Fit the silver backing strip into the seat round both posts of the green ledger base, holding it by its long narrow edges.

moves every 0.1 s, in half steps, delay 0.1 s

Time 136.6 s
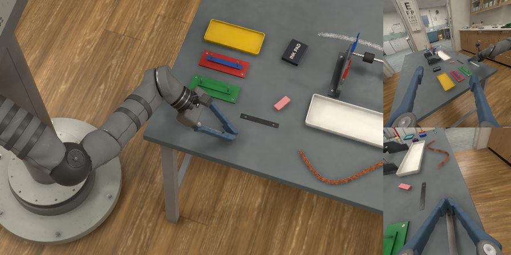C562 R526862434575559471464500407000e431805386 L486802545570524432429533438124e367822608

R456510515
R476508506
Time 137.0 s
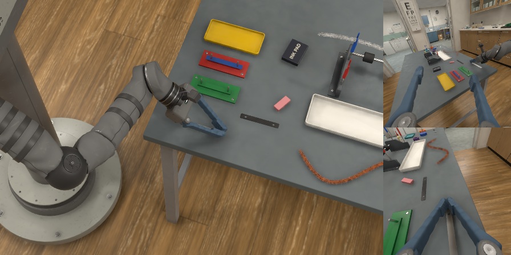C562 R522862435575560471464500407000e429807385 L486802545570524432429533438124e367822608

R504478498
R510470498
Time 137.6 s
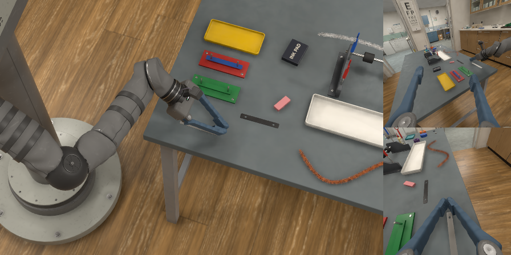C562 R523857435575560471464500407000e430805384 L486802545570524433429533438124e367822608

R502506499
R504514498501498502500
R504522500502498504500
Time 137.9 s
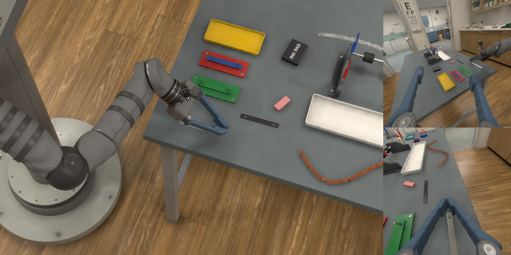C562 R524858435574560472464500407000e430805384 L486802545570524433429533438124e367822608

R504526498502498504500
R502524499
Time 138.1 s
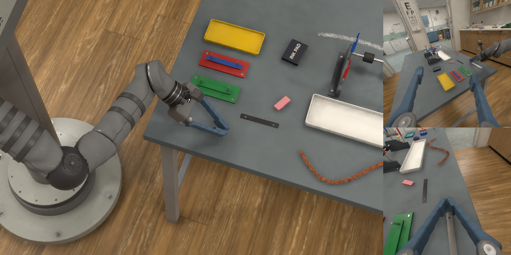C562 R524861435574562472465500406000e430806385 L486802545570524433429533438124e367822608

R498522501
R480512509e497504497
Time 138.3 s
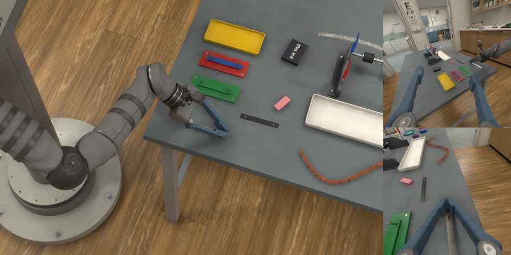C562 R524862435574561473465500406000e430806385 L486802545570524433429533438124e367822608

R460510514501500502500
R444512521
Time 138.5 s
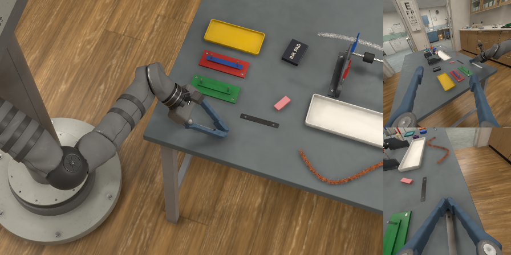C562 R522862435575560472465500406000e429806384 L487802545570524433429533438124e367822608

R441510520
R469504510
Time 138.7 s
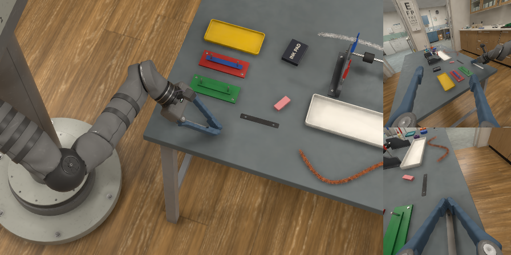C562 R516862438575560472465500406000e428808384 L486802545570524432429533438124e367822608

R492500501
R505504498
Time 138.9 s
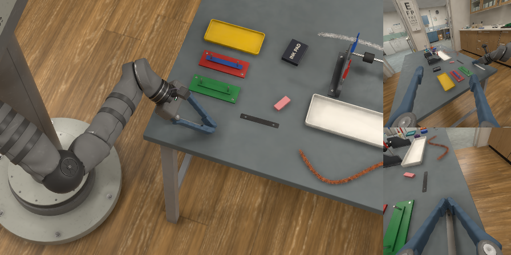C562 R516862438574561473465500406000e428808384 L486802545570524432429533438124e367822608

R504510498
R483510506
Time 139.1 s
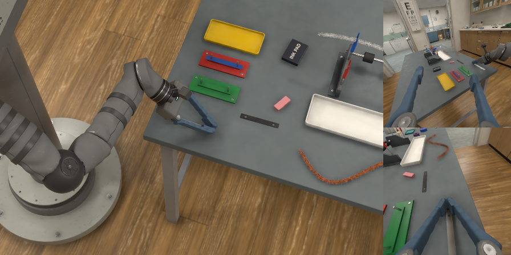C562 R516862438574562473465500406000e428808384 L486802545570524433429533438124e367822608

R460510514
R443512519
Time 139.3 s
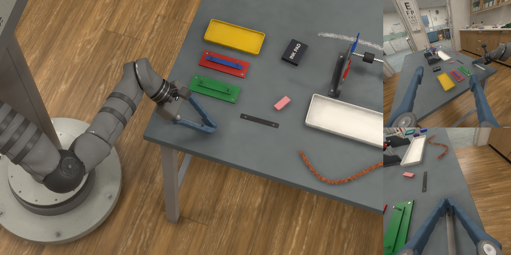C562 R514862439574561472465500406000e427809384 L487802545570524433429533438124e367822608

R441510520
R459510512
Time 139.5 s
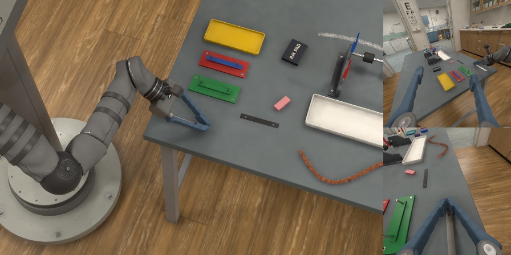C562 R509862441575561472465500406000e425811383 L487802545570524432429533438124e367822608

R476506509
R488496503
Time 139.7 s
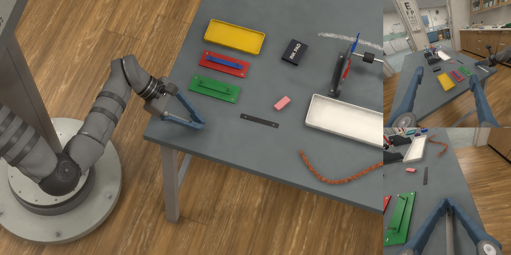C562 R507862441574561473465500406000e425812383 L486802545570524432429533438124e367822608

R496486502
R504474498
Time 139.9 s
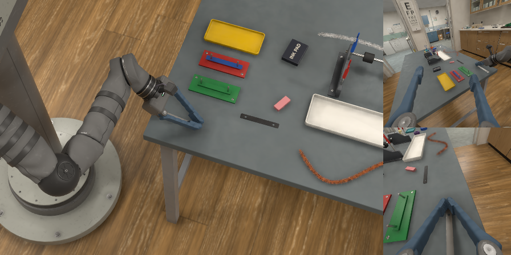C562 R506861441573562473465500406000e424812383 L486802545570524432429533438124e367822608

R509472496
R507480497
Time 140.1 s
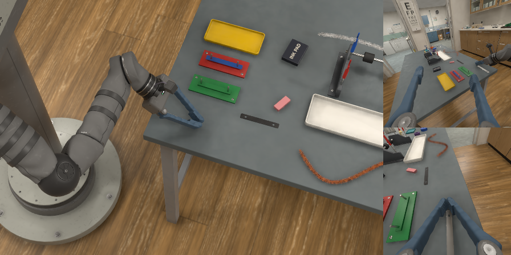C562 R507859441573562473465500406000e425811383 L486802545570524433429533438124e367822608

hold
hold
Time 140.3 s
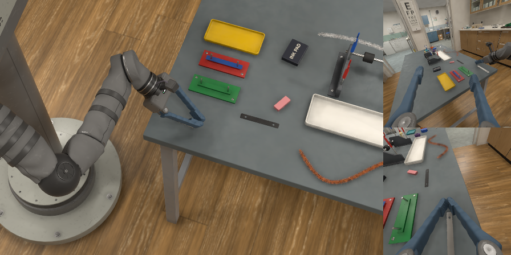C562 R508858441573562473465500406000e425811383 L486802545570524433429533438124e367822608

hold
R502506499500504500500
R501514497501508502500
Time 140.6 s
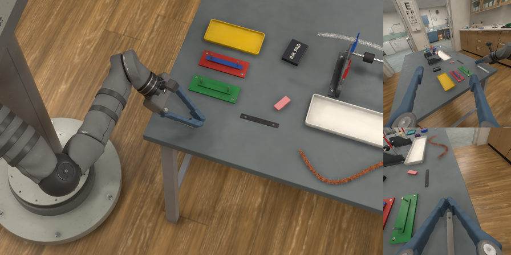C562 R508857441573562473465500406000e425811383 L486802545570524433429533438124e367822608

R501522497502512504500
R500524496502512504500
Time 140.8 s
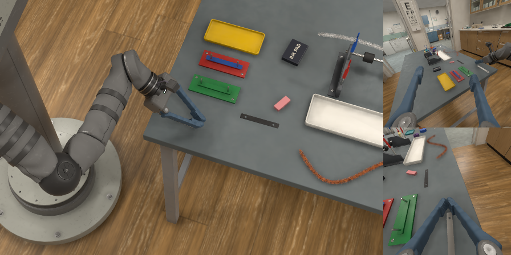C562 R508859440572563470461500408000e425812385 L486802545570524433429533438124e367822608

R501524497
R498520501501504502500e501502508
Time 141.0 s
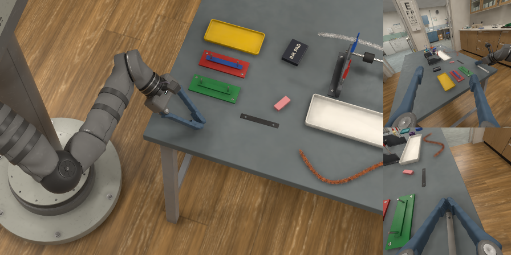C562 R508862440570564468459500409000e425813386 L486802545570524433429533438124e367822608

R482512508
R464510517
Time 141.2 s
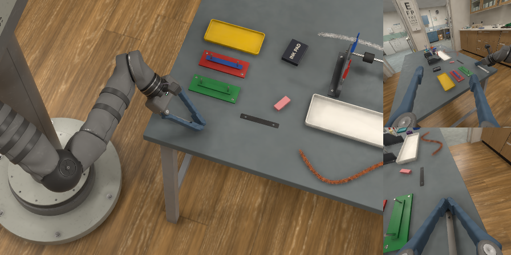C562 R508862440570564468458500409000e426813387 L486802545570524433429533438124e367822608

R449510523
R449510523
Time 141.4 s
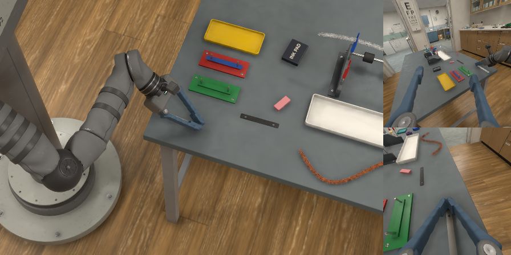C562 R505862441571562467458500409000e424816387 L486802545570524433429533438124e367822608

R473504512
R493498503
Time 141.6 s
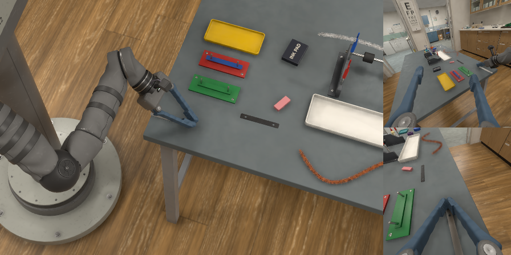C562 R501862443570563468458500409000e423817388 L486802545570524432429533438124e367822608

R503502497
R501510497
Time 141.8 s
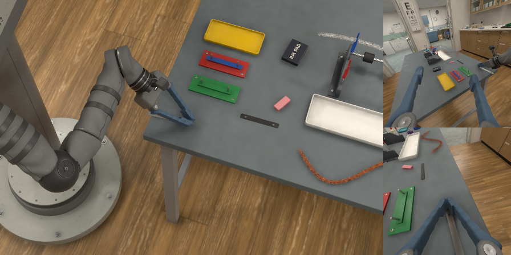C562 R501862443570564468458500409000e423817387 L486802545570524433429533438124e367822608

R481510506500500500500
R464510517
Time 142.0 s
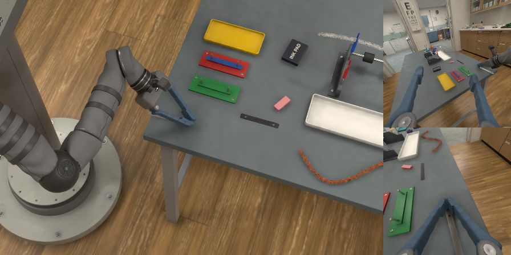C562 R501862443570563468458500409000e423817387 L486802545570524433429533438124e367822608

R449510523
R449510523
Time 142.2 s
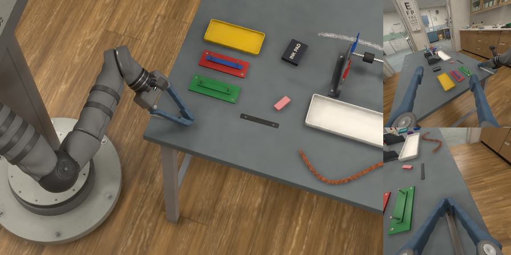C562 R497862445571562467458500409000e421819388 L486802545570524432429533438124e367822608

R462510517
R476506511
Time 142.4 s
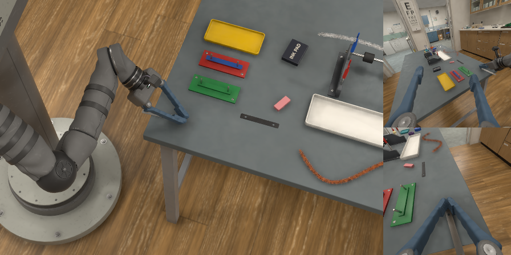C562 R495862446572562467458500409000e420821389 L486802545570524432429533438124e367822608

R489498505
R491488504502500504524
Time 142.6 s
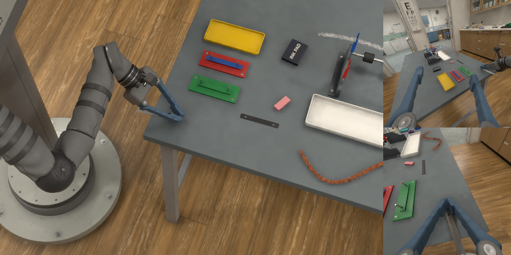C562 R493862447570563468458500409000e420822389 L486802545570524432429533438124e367822608

R480476509e497506503
R464470517e490516511
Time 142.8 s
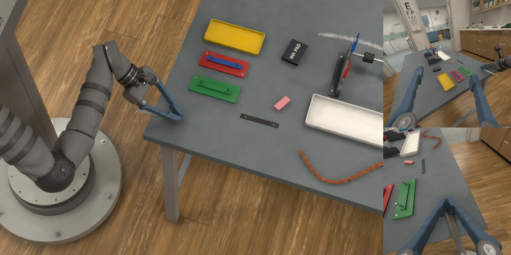C562 R492860448570564468458500409003e419822389 L486802545570524432429533438124e367822608

R442476527
R425484534501500502500
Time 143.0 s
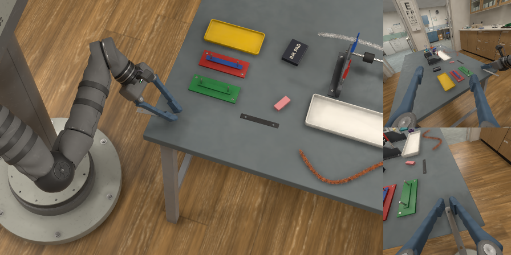C562 R487858450570564468458501409024e418824391 L486802545570524432429533438124e367822608

R418492537
R420494536
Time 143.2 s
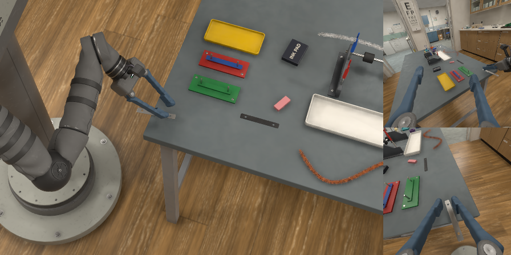C562 R479857453569565469459501409024e413830394 L486802545570524432429533438124e367822608

R434498530498502501500
R453498522
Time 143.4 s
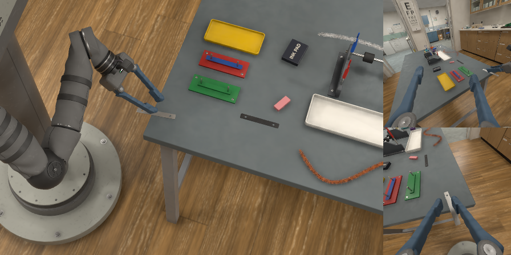C562 R473856456569565469458500409024e408835398 L486802545570524432429533438124e367822608

R475498512
R489500505500500500500
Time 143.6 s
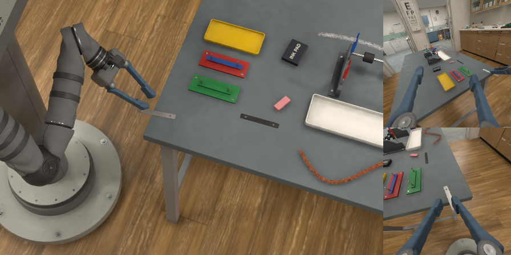C562 R470856458569565468458500409024e405837401 L486802545570524432429533438124e367822608

hold
hold
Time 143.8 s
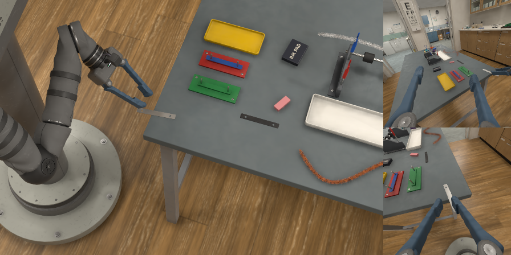C562 R469856458569566469458500409024e405837401 L486802545570524433429533438124e367822608

hold
R498504496500494500500
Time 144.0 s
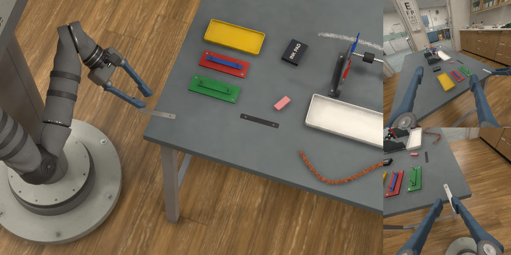C562 R469856458569566469458500409024e405837401 L486802545570524433429533438124e367822608

R498508490500486500500e525466449
R494514483500474500500
